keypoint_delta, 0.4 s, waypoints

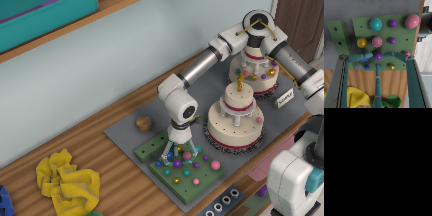R 9 1069 792, -6 100 3, 12 3 -99, 40, tips 0 -27 200, 23 14 199, -23 13 199. Camera 1158, -3 71 70, 100 4 0

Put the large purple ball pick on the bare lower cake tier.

R500515500500500496499500505t500501500i500500500m501500500
